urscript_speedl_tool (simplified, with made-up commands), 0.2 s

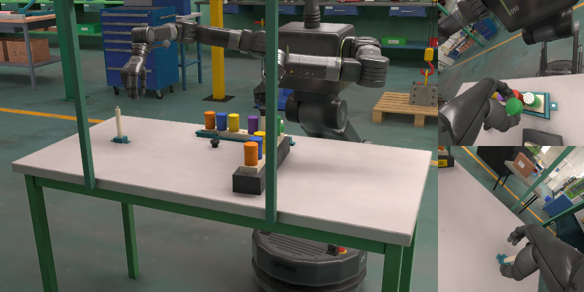R -308 452 1857, 1 100 0, -32 0 -95, 52, tips 15 13 124, 24 80 125, 7 80 125, -10 40 66, -21 39 60. L 164 512 1757, -1 100 -1, 20 0 -98, 32, tips 15 -22 124, 23 -70 125, 6 -69 125, -10 -43 56, -22 -42 51. Base. Camera 632, -1 34 94, 100 3 0

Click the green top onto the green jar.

right: speedl(in_tool([-0.154, 0.083, 0.012, 0.01, -0.02, 0.18]), a=5)
right: rq_move(117)
right: set_thumb([0.000, 0.000, 0.000])
right: set_index([0.000, 0.000, 0.000])
right: set_middle([0.000, 0.000, 0.000])
right: set_ring([0.000, 0.000, 0.000])
right: set_little([0.000, 0.000, 0.000])
left: speedl(in_tool([0.074, -0.030, 0.009, 0.02, 0.00, 0.38]), a=5)
left: rq_move(209)
left: set_thumb([0.000, 0.000, 0.000])
left: set_index([0.000, 0.000, 0.000])
left: set_middle([0.000, 0.000, 0.000])
left: set_ring([0.000, 0.000, 0.000])
left: set_little([0.000, 0.000, 0.000])
set_base([0.000, 0.000, 0.00])
